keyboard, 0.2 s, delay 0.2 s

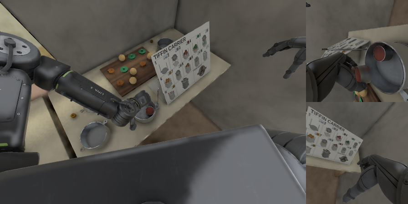R 411 277 283, 0 100 0, -17 0 98, 81, tips 13 -11 103, 18 89 104, 3 90 105, -11 90 102, -24 88 86. L -60 504 273, -29 78 56, -89 0 -46, 29, tips 13 -10 105, 13 -67 105, 5 -37 54, -9 -35 48, -18 -34 44. Base. Camera 613, 0 89 46, 100 0 0

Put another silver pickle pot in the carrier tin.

L> f1 x14
